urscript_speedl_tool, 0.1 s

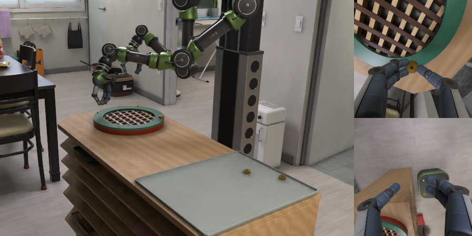R -248 547 2440, 0 100 0, 83 0 56, 54, tips 0 -36 146, 12 35 146, -12 35 147. L -342 585 1951, 1 100 -1, -53 0 -85, 14, tips 0 16 144, 12 -16 146, -12 -15 146. Base. Camera 1527, 1 32 95, 100 -3 0

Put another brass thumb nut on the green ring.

speedl(in_tool([0.000, 0.000, 0.000, 0.00, 0.00, 0.00]), a=5) # right
rq_move(146) # right
set_thumb([0.000, 0.000, 0.000]) # right
set_index([0.000, 0.000, 0.000]) # right
set_middle([0.000, 0.000, 0.000]) # right
speedl(in_tool([-0.017, 0.000, 0.002, 0.00, 0.00, 0.00]), a=5) # left
rq_move(255) # left
set_thumb([0.000, 0.000, 0.000]) # left
set_index([0.000, 0.000, 0.000]) # left
set_middle([0.000, 0.000, 0.000]) # left
set_base([0.000, 0.000, 0.00])
